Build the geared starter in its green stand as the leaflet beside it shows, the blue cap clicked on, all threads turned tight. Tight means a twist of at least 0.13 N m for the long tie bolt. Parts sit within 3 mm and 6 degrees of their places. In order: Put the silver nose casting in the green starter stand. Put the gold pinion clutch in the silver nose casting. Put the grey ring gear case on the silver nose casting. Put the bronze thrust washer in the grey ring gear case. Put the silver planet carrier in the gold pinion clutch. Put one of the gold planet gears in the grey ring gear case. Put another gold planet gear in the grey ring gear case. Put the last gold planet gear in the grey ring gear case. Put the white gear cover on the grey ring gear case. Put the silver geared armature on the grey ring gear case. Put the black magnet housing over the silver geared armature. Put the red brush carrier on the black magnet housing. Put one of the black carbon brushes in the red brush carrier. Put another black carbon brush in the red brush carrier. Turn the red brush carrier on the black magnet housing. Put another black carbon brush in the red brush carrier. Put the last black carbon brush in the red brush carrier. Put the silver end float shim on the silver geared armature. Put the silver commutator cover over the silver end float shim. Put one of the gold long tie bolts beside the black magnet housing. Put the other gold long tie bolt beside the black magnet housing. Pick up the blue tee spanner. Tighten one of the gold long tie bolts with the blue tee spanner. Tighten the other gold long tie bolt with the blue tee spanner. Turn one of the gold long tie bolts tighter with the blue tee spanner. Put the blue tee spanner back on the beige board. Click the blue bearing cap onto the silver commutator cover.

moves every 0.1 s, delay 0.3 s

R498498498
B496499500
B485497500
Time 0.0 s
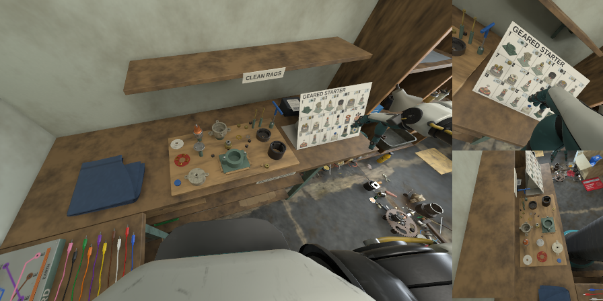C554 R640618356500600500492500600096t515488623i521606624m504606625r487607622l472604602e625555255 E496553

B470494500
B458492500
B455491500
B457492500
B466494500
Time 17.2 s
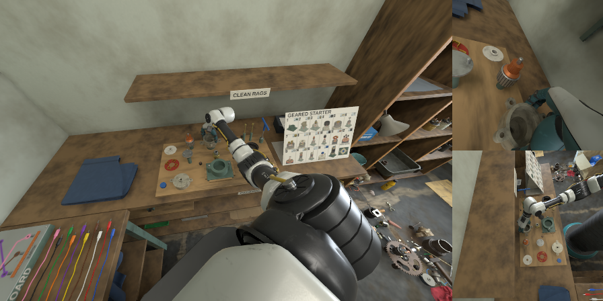C549 R476657413501600500419501558074t515504624i524592626m506593625r490540563l479539557e525610326 E456549

R504457484
R511472466
R516488450r499501499l500501499
R519494444
R519497442
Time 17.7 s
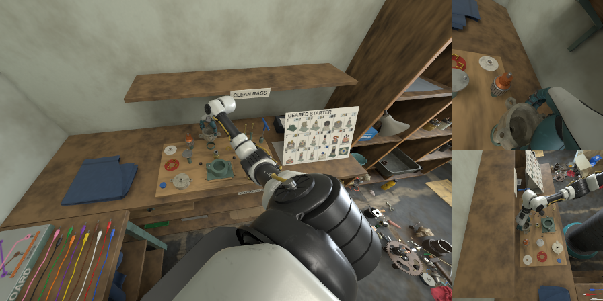C549 R476641411501600500419500559074t516504624i524592625m506593625r491540558l479540553e529609327 E456549

R518498442r500501499l500501499
R517499442
R517500444
R512509457r500501499
R506520476499499500500
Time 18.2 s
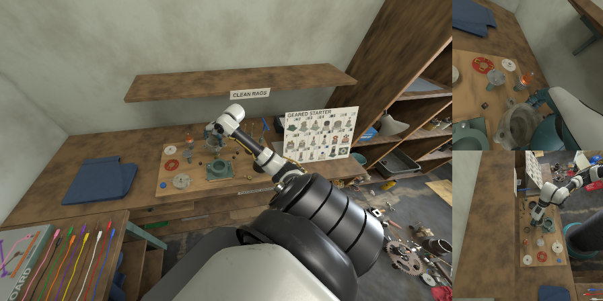C549 R485639385501600500419500559074t516504624i524592625m506592625r490541557l478541552e558613316 E456549

R500520492
hold
hold
hold
R500498499
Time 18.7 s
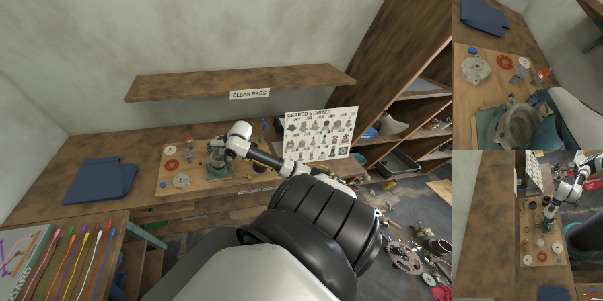C549 R490645368501600500418501558074t516503624i524592625m506592625r490542556l478542551e574608308 E456549

hold
R500499498500501499500
R499501497500502499500
R499507497
R499511498
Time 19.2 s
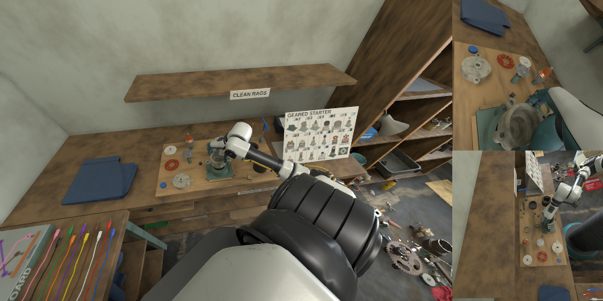C549 R491646368501600499418501558074t516503624i524592625m506592625r490542556l478542551e574609307 E456549

R499513499
R499510499
R499508500
R499505499
hold
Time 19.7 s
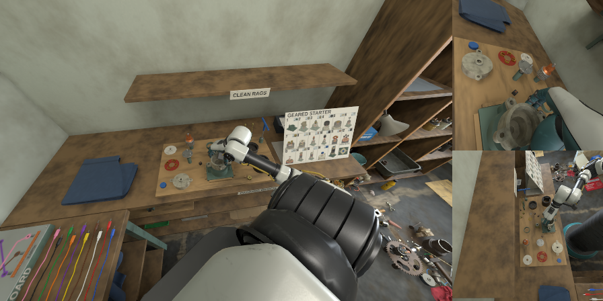C549 R491651367501600499419502559074t516504624i524592625m506592625r490542556l478542551e571613304 E456549

hold
hold
hold
R499498500
R498499501
hold
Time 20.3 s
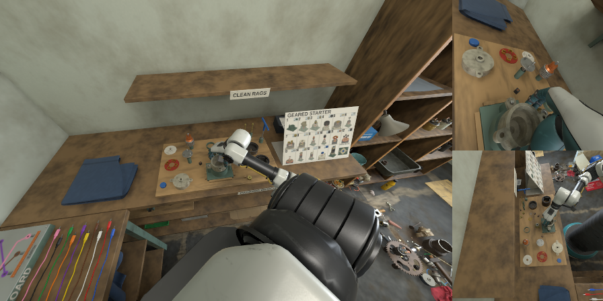C549 R491654367501600499419501559074t516503624i524592625m506592625r490542556l478542551e570615302 E456549

hold
R499500500t502535496i499483500m500483498r500501500
Rt500516500i499492501m500492500
Rt500499500i500501500m500501500r500499500
Rt500498500i500503500m500503500r500499500
Rt500496500i500504500m500504500
Rt500490500i500509500m500510500r500499502l500499502
Rt499492500i500505500m500506500r500499506l500499503
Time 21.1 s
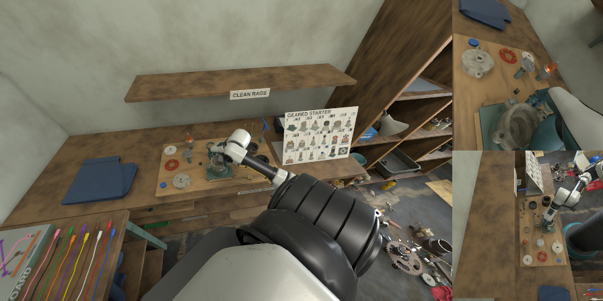C549 R490654368501600499419501559077t516501624i524593625m506593625r490542556l478542551e569616302 E456549

R499498499t500497500m500502500l501497504
Rt500502500l501499505
R499493499r500500502
R499487499r500500502l500500503
R499481499r500500502
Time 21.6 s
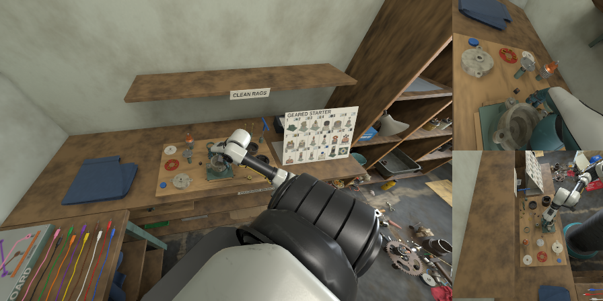C549 R490654368501600499419502559093t515492624i524600625m506601625r490541562l479539555e569616302 E456549

R499480499r500500502
R499485499r500500502l500500501
hold
R499498499
hold
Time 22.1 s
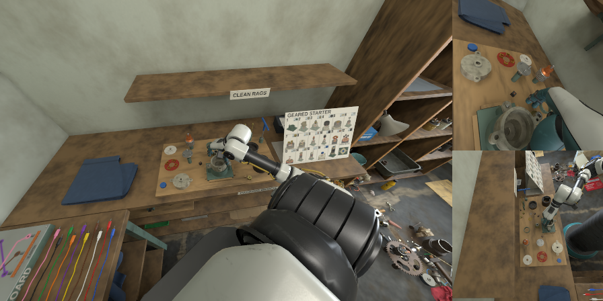C549 R490647368502600499419502559091t515494624i524600625m506600625r490541565l479539559e572612305 E456549

hold
R494499522501498500500t500509500i499492500m500492500
R490499544501497500500t500513500i499488500m500488500
R486501556500496501500t500512500i500489500m500488500
R487507550500496501500t499511500i500489500m500488500
R491516534t499512500i500489500m500488500
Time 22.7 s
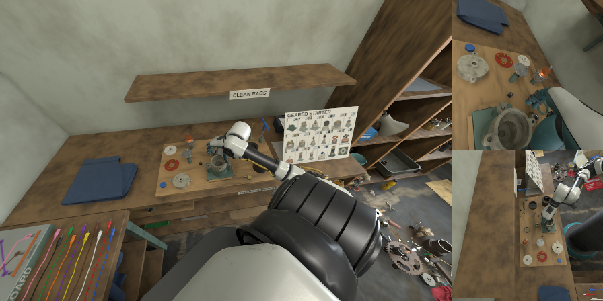C549 R489647373501600500419501558081t515499625i524594626m506595625r490541566l478539559e570611308 E456549

R495523518501498500500t500512500i500489500m500488500
R499517506t500503500i500499500m500498500
R500506500t501517497i499492499m500492498r500500498l501500498
Rt500503500i500496500m500497500r500499500l501500500
Rt501506499i500495499m500495499
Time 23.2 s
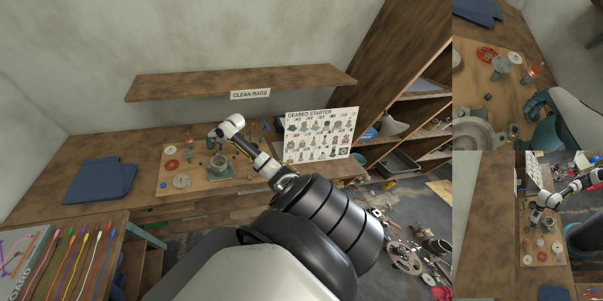C549 R485654391500600499416501554044t515517625i524577626m506576625r490541566l478539559e551616314 E456549

Rt500495501i501500500m500501501r500500501l500500501
R500504498
R502513496
R502518495500501500500
R501516497
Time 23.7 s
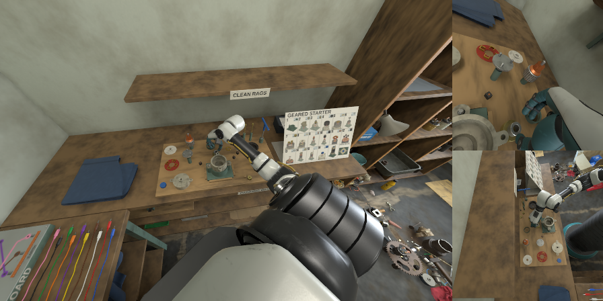C549 R485655391500600500416500554034t515523624i524572625m506573625r490540566l479539559e550617314 E456549

R500509498
hold
hold
hold
hold
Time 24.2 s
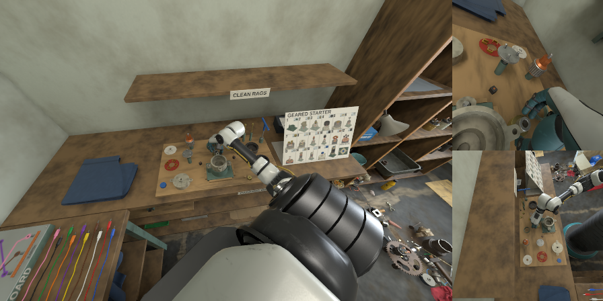C549 R486662390500600500416500554037t515521624i524573625m506573625r490540566l479539559e550619312 E456549

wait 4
Rt500505500i500496500m500495500
hold
Rt500505500i500495500m500495500
Rt500504500i500496500m500495500
Rt500504500i500496500m500495500
Rt500504500i500496500m500495500
Rt500504500i500495500m501500500
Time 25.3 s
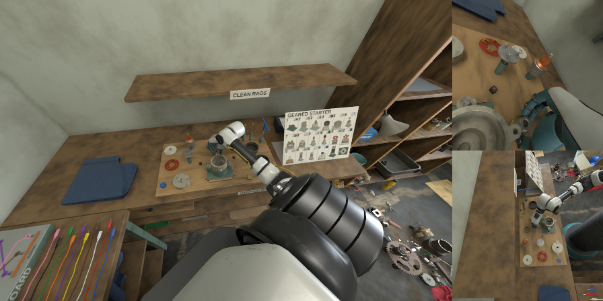C549 R486662390500600500416500554027t515526624i524568625m506568625r490540566l479539559e550619312 E456549

R500498499t500504500i500495500
Rt500503499i499498500m500496499
Rt501510497i498495498m499491497r500500498l500500498
Rr500500497
Rt501513496i499494498l501500497
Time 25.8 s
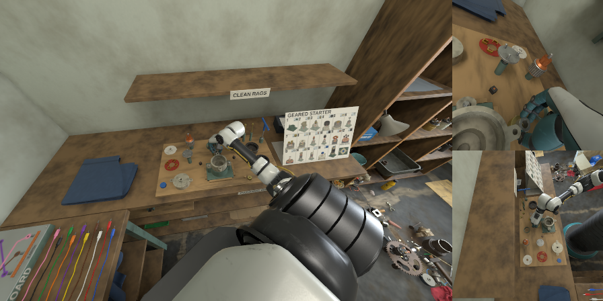C549 R486662390500600500416500554019t515530625i524564626m507566626r490540566l479539559e550619312 E456549

R499488499t501514496m500493497r500500497
R499469499i499493498r500500497l501501497
R499452499t501515495m500492497
R500446498t501517494i499491497m500491496r500500497l500500498
R502451490500501500500t501519493i499490497m500490496l500500498
